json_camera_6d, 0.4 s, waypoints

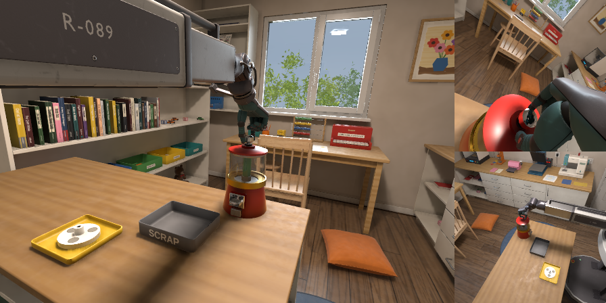R 68 -43 750, -5 97 24, 61 -16 77, 20, tips 15 21 122, 15 76 123, 6 34 80, -8 29 71, -18 31 64. Base. Camera 380, 4 -97 -24
{"arm": {"position": [0.068, -0.043, 0.750], "rotation": [-0.788, -0.184, 0.587, 0.613, -0.161, 0.773], "gripper": 0.020, "thumb": [0.015, 0.021, 0.122], "index": [0.015, 0.076, 0.123], "middle": [0.006, 0.034, 0.080], "ring": [-0.008, 0.029, 0.071], "little": [-0.018, 0.031, 0.064]}, "base": [0.000, 0.000, 0.000]}

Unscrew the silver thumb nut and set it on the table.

{"arm": {"position": [0.067, -0.045, 0.752], "rotation": [-0.026, -0.239, 0.971, 0.999, 0.032, 0.034], "gripper": 0.020, "thumb": [0.016, 0.020, 0.122], "index": [0.015, 0.075, 0.123], "middle": [0.006, 0.036, 0.086], "ring": [-0.008, 0.031, 0.076], "little": [-0.018, 0.032, 0.067]}, "base": [0.000, 0.000, 0.000]}
